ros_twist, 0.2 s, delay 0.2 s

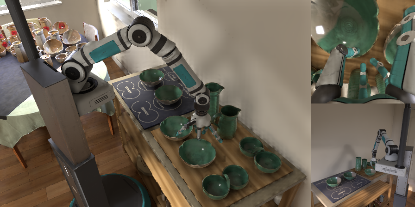R 428 -440 939, 0 0 -100, 85 53 0, 38, tips 0 -27 147, 112 -36 130, 16 22 147, -16 22 147, -109 -35 133. Base. Camera -354 -1027 1900, 51 60 -61, 73 -68 -6

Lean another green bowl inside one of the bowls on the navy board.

twist: {linear: {x: 0.002, y: -0.001, z: -0.088}, angular: {x: -0.02, y: -0.04, z: -0.04}}
gripper: {position: 0.021}
thumb: {thumb_x: 0.000, thumb_y: 0.048, thumb_z: -0.030}
index: {index_x: -0.016, index_y: 0.005, index_z: 0.016}
middle: {middle_x: -0.025, middle_y: -0.031, middle_z: -0.025}
ring: {ring_x: 0.026, ring_y: -0.036, ring_z: -0.025}
little: {little_x: 0.014, little_y: 0.001, little_z: 0.014}
cmd_vel: {linear: {x: 0.000, y: 0.000}, angular: {z: 0.00}}
